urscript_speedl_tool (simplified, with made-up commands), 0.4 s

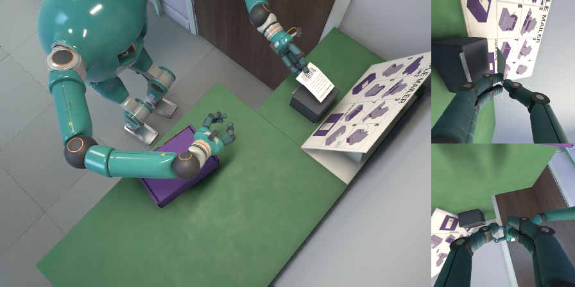R -10 1014 415, 43 53 73, -77 -21 60, 14, tips 0 -16 145, 12 15 146, -12 15 147. L 245 1017 594, 58 17 -80, 10 -99 -14, 0, tips 0 7 145, 12 -7 146, -12 -7 147. Base. Camera 1159, -4 95 32, 100 4 0

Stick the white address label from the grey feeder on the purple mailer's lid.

right: speedl(in_tool([0.000, 0.000, 0.000, 0.00, 0.00, 0.00]), a=5)
right: rq_move(227)
right: set_thumb([0.000, 0.000, 0.000])
right: set_index([0.000, 0.000, 0.000])
right: set_middle([0.000, 0.000, 0.000])
left: speedl(in_tool([0.000, 0.020, 0.000, 0.00, 0.00, 0.00]), a=5)
left: rq_move(254)
left: set_thumb([0.000, 0.000, 0.000])
left: set_index([0.000, 0.000, 0.000])
left: set_middle([0.000, 0.000, 0.000])
set_base([0.000, 0.000, 0.000])
